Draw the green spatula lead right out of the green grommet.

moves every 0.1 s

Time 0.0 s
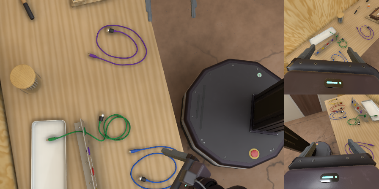C579 R522755354509559420400508495110e572666439 L505729248429565528553521582110e622710213

R501499500 L501499500
L499503502501499500500
L497510505501498500489
L492519510502496501500
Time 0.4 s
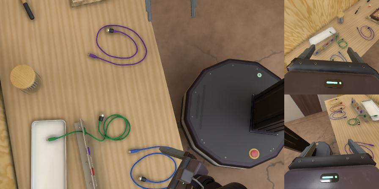C579 R522755354509559420400508495110e572666439 L503732249429565527551521584110e622711214

L487528515504494501472
L484535518505493501500
L482539519505493501466
L482541519505492501500
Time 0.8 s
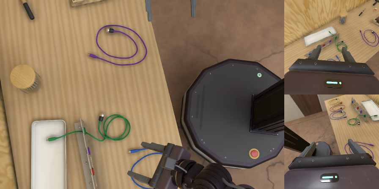C579 R522755354509559420400508495110e572666439 L495748257425562525541514590065e622718224

L481542519505492501478e492516521
L481541519505492501500e485509503
L480541517505492501485e477505491
L480542514505492501500e471504489
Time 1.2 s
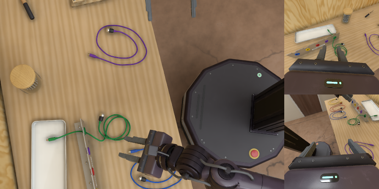C579 R522755354509559420400508495110e572666439 L486767266422560520530507595036e616723227

L479542512505492501500e467506492
L481538510504492501500e469508500
L483532507504493501500e473508504
L487524504503495501500e478506505
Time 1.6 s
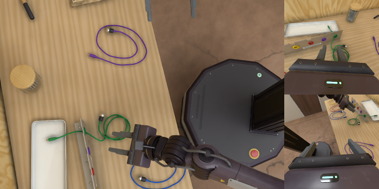C579 R522755354509559420400508495110e572666439 L478783270420558515520501598036e603726226

L491516502502497501500
L496508501501498501500
hold
L500500499
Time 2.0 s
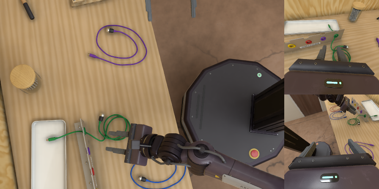C579 R522755354509559420400508495110e572666439 L476786271419557514517500598036e600727228

hold
hold
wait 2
L502498499
hold
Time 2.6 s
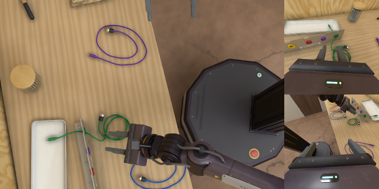C579 R522755354509559420400508495110e572666439 L476786270419557514517500598036e600727228

hold
hold
L497503500
L492507501500500500494
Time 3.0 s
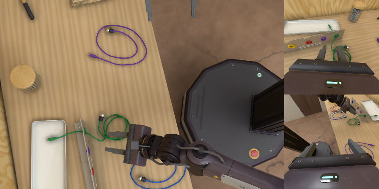C579 R522755354509559420400508495110e572666439 L475787270419557514517500598036e599728228

L488512502
L485514502500500500492
L486514503
L488512502
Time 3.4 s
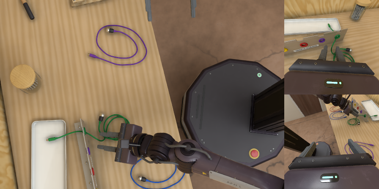C579 R522755354509559420400508495110e572666439 L468794272419557514517500598028e593730232

L492508501
L495505501
L498502500e492500499
hold
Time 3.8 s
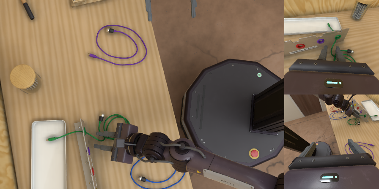C579 R522755354509559420400508495110e572666439 L466796272419557514518501598028e589730233

hold
L501499500501500500472
hold
L501500499500500500500
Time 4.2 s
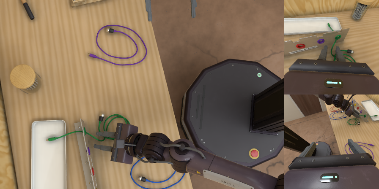C579 R522755354509559420400508495110e572666439 L466796272419557514517500598028e589730233

hold
hold
hold
hold
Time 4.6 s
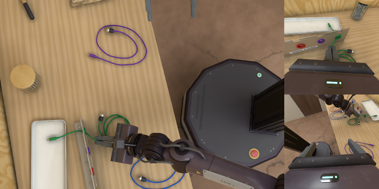C579 R522755354509559420400508495110e572666439 L466796272419557514517500598003e589730233

hold
hold
L504498504500501500500
L509497509
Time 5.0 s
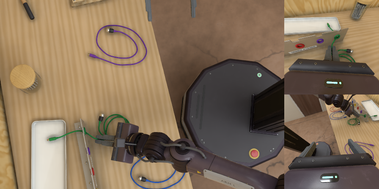C579 R522755354509559420400508495110e572666439 L467796273420557515518500598003e589730233

L516496514500502499500
L522496518500504499500
L526496519500504499500
L529496519500504499500
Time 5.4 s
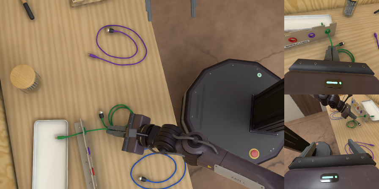C579 R522755354509559420400508495110e572666439 L477794281421559519523500597003e594730231

L529496517499505500500e509494488
L527497512499504500500e507493486
L523499508500503499500
L520500506500503499500
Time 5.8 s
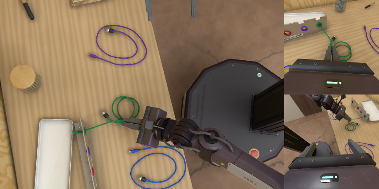C579 R522755354509559420400508495110e572666439 L488793286423560523529500596003e599727226

L518500505
L519500504500502499500
L519499504500503500500
L518500504500503500500
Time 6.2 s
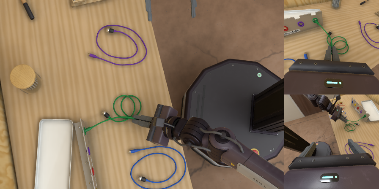C579 R522755354509559420400508495110e572666439 L496793288424560525532501595003e603725224

L518499504
L519500504500502499500
L523503505500503499500
L526505506500503499500e512496498
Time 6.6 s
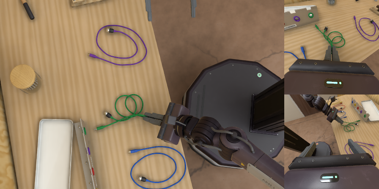C579 R522755354509559420400508495110e572666439 L505794290426561528536500593003e607723221

L525506506500503500500e512497501
L520507505
L515507503
L511505502
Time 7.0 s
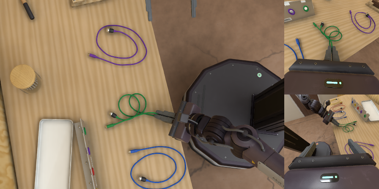C579 R522755354509559420400508495110e572666439 L512797292427561530538500593003e611722222

hold
hold
hold
hold
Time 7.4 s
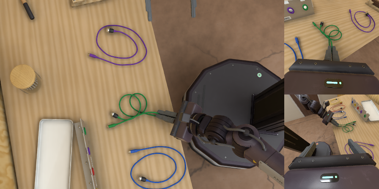C579 R522755354509559420400508495110e572666439 L513798292427561530538500593003e612721222

hold
hold
hold
hold
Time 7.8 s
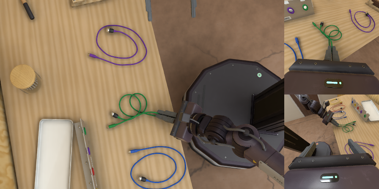C579 R522755354509559420400508495110e572666439 L513798292427561530538500593003e612722222

L501500499500500500527
hold
hold
hold
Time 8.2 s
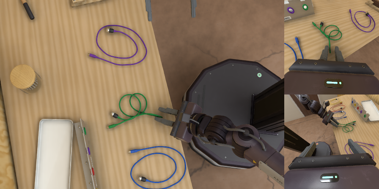C579 R522755354509559420400508495110e572666439 L513798292427562530538500593028e612721222

hold
L501499500
hold
L502494499
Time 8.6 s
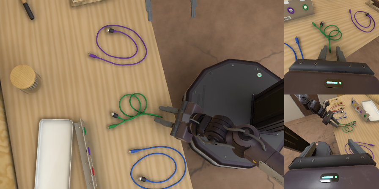C579 R522755354509559420400508495110e572666439 L514798292427562530538500593030e612721222

L503486499500500500508
L506474497
L510463496500500500517
L513459495
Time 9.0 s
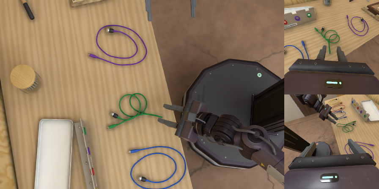C579 R522755354509559420400508495110e572666439 L517785291427562530538500593042e614717216

L514462494500500500515
L513471495e509484487
L510480496
L506488498
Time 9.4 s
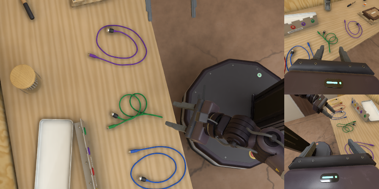C579 R522755354509559420400508495110e572666439 L522773289427562530538500593050e618709210

hold
hold
hold
hold
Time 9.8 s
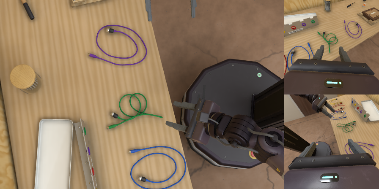C579 R522755354509559420400508495110e572666439 L522773289427562530538500593050e618709210

hold
hold
hold
hold
